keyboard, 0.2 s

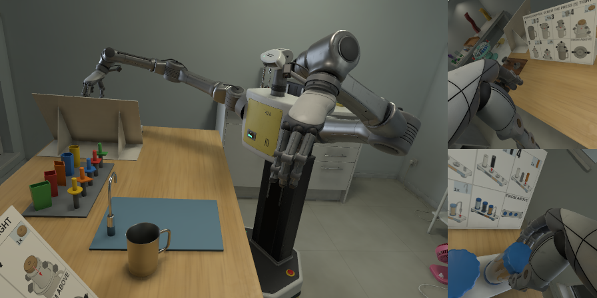R -629 425 1513, 1 100 1, -55 1 -83, 53, tips 13 14 134, 26 82 135, 7 84 136, -11 43 71. L 152 236 514, 0 100 0, 49 0 87, 104, tips 9 10 133, 25 -112 135, 6 -113 135, -11 -113 131. Base. Camera 601, 4 39 92, 99 -10 0

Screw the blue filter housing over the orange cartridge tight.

R> r1 e18 x3 thumb 0 3 0 middle 0 -2 0
